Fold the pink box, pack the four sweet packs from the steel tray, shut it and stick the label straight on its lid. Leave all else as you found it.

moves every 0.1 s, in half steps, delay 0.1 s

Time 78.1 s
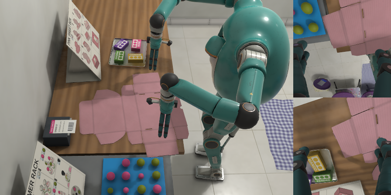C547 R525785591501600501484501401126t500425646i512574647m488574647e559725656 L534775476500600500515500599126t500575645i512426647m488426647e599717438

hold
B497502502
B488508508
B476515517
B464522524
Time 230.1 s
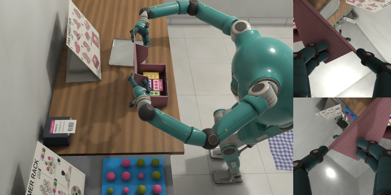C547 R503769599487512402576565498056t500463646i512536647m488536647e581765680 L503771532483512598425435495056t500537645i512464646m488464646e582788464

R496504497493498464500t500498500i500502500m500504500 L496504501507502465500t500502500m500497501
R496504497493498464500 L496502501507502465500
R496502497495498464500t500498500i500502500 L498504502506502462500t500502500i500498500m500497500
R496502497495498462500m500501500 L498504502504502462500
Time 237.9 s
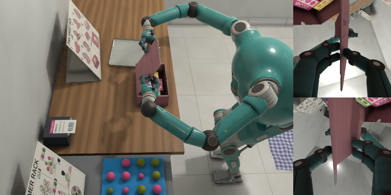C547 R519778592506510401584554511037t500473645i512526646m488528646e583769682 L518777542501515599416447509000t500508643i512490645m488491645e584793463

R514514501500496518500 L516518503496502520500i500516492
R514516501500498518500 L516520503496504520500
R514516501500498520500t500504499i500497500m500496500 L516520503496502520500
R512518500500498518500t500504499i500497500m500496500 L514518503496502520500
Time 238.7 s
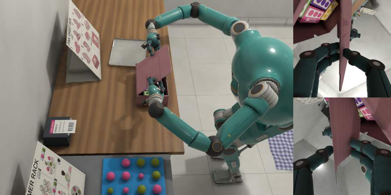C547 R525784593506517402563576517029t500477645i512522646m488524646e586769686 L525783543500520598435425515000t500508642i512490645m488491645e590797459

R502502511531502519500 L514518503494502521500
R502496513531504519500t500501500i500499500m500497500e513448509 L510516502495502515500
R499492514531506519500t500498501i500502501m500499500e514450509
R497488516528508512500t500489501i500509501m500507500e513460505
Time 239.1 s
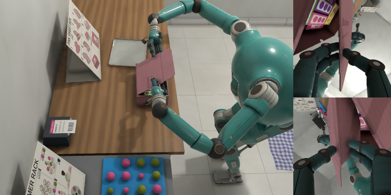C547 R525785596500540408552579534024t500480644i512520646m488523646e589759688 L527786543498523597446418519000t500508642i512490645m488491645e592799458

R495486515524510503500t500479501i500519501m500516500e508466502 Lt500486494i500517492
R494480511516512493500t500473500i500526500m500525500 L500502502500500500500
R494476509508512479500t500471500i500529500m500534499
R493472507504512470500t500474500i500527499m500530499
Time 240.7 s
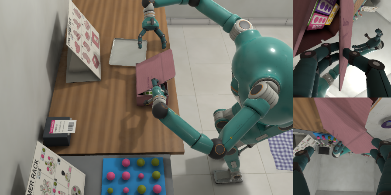C547 R521768591513559420598507521112t500435646i512564647m488564647e578744671 L527786543498523597446418518000t500508643i512490645m488491645e592799458

R505514434509510467500
R507514434509510467500
R507512436509508465500
R507512434511508466500
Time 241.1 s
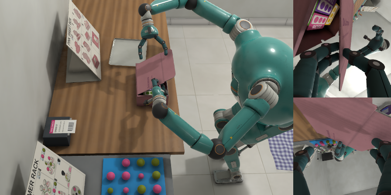C547 R523771577523559423597481514112t500435646i512564647m488564647e571744660 L527786543498523597446418518000t500508643i512490645m488491645e592799458

R507514434511510467500
R507512434511510467500
R505512434511508467500
R505512434513508468500 Li500518490
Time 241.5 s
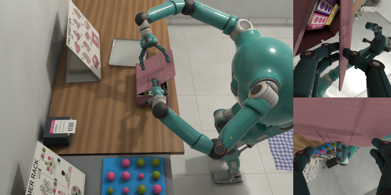C547 R525774563533559426589455505112t500435646i512564647m488564647e566745646 L527786543498523597446418518000t500508643i512490645m488491645e592799458

R507514436513508468500
R506510450511506476500
R503506476
R501500496500502498500
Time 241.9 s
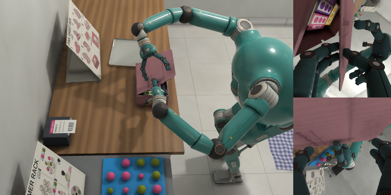C547 R526776550542557430578438496112t500435646i512564647m488564647e563746633 L527786543498523597446418518000t500508643i512491645m488491645e592799458

hold
hold
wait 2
R498502502
Lt500488495
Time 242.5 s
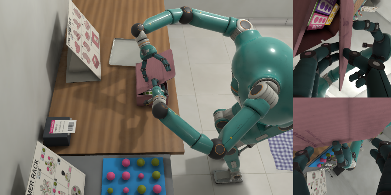C547 R526776551541557429578438496112t500435646i512564647m488564647e563746634 L527786543498523597446418518000t500508643i512491645m488491645e592799458

hold
hold
R514516503508494510500
R527530506516488522500m500499500e511470518
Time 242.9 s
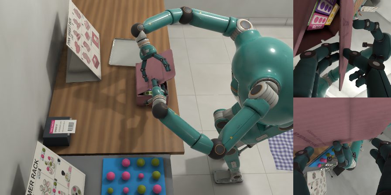C547 R527778551541560431580440496112t500435646i512564647m488564647e564746635 L527786543498523597446418518000t500508643i512491645m488491645e592799458

R526524503517488528500t500504501i500497501m500496501
R518520502516490532500t500511502i500493502m500492502
R512520500516492534500t500520502i500486502m500485502 Li500519489m500516492
R508522500516494534500t500526501i500480502m500482501
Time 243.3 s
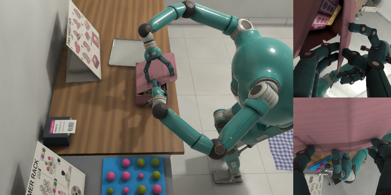C547 R531782551529575441592461496101t500442647i512563647m488557648e567738638 L528787544498524597445418519000t500507643i512490645m488489646e592800458

R504524499516494534500t500523500i500478502m500484501
R498528500518494532500t500519499i500478501m500488500
R490530500519496528500t500516498i500478500m500491499 Lt500490496m500518491
R484534499520498522500t500510498i500482499m500495498
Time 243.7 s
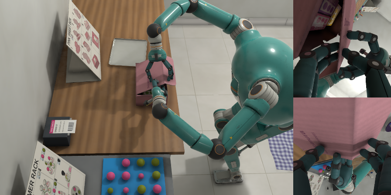C547 R530785551512586451599484496072t500459647i512553648m488543648e569731638 L528787544498524597446418519000t500507643i512490645m488489646e592799458

R476536499520498514500t500502499i500488500m500497499
R473538501519498506500t500493500i500495500m500501500
R481538502513500509500t500487501i500499500m500503500 L504498499498502508500
R493534503505502513500 L508504500497502514500
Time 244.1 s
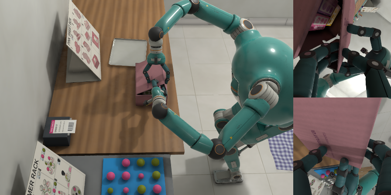C547 R526789551504592461600494496076t500457646i512550647m488550647e569729632 L527787543498524597448417519000t500507643i512490645m488489646e592800458

R502530502501502515500t500493500i500500499m500499500 L512510500495502515500
R504526503501500516500t500495500i500499500m500499500 L512512500494504517500
R504526503501500516500i500499500 L512514500494504517500
R502522502501502515500t500496500i500499500m500499500 L512514500495502515500
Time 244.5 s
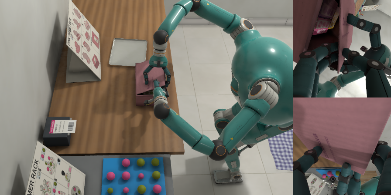C547 R527793551492592460600507496086t500451646i512553646m488553646e571727636 L529790544496527596459412523000t500507643i512490645m488490646e593801457

R500516502500502508500t500497500i500499500 L508510500496502509500
Rt500497500
Ri500499501
Rm500498501
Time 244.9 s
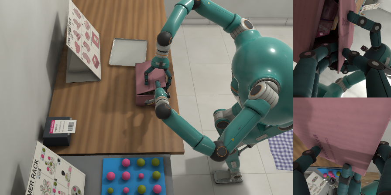C547 R527794551489591460599511496090t500448646i512555646m488555646e571726637 L530791544495528596463410524000t500507643i512490645m488490645e594801456

R502504502 Lt500492497i500516492m500512494
R521494508502496498500t500499500 Lt500497499i500505498m500504498
R538482512505494497500e514476511 Lt500501500i500499500m500499500
R531484508t500499500i500499500m500501500 Lt500502500i500498500m500498500
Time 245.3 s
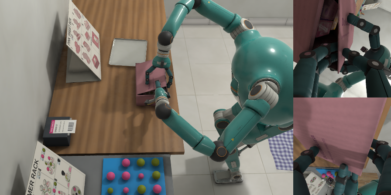C547 R532792552491592462600510498091t500445645i512554647m488553647e573723638 L530791544495528596463410524002t500508644i512488646m488489646e594801456

R512494502t500498500i500501500 Lt500503500i500498500m500497500
Li500499499
Lt500503500i500499499m500499499
Rm500501500 L502504492496504499500
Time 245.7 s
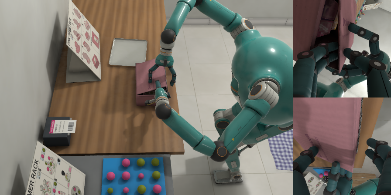C547 R533792553491592462600509499094t500444645i512555647m488555647e574722639 L530791543496528596463411525010t500512644i512485646m488485646e594801456

L502506482492508498500t500505500i500498499m500498499
L500504480490508500500t500506501i500496500m500497500
L500500478490506500500t500508500i500495500m500495500
L502492468490504500500t500507501i500497501m500496501
